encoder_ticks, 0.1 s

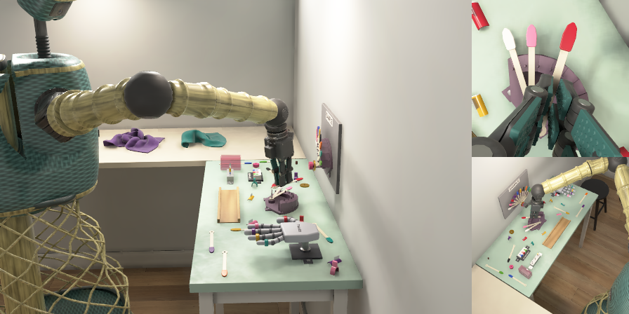R joints 134 67 35 105 -79 -64 13, 716 -492 85, 17 5 -98, 28 -96 0, 8. Torso joints 554. Camera -7 -1924 677, 35 89 -31, 93 -37 -2
3577,2806,2449,3240,1144,1319,2197,8,554

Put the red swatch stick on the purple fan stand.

3574,2804,2446,3239,1143,1321,2196,5,554
